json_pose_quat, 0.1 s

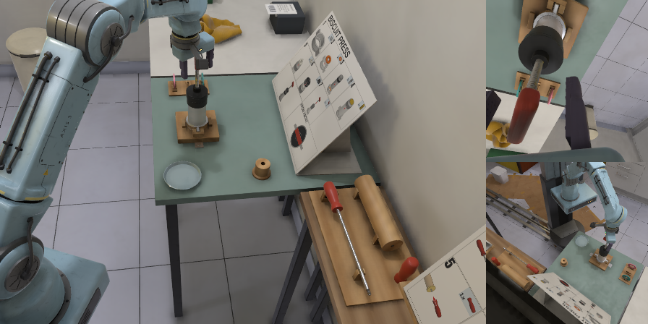R 657 -119 1016, 0 0 -100, -84 54 0, 72. Base. Camera -205 -443 1690, 67 11 -74, 26 -96 8
{"arm": {"position": [0.657, -0.119, 1.016], "rotation": [0.002, 0.481, -0.876, 0.000], "gripper": 0.072}, "base": [0.000, 0.000, 0.000]}

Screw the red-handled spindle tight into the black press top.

{"arm": {"position": [0.651, -0.134, 1.016], "rotation": [0.001, 0.666, -0.746, 0.001]}}
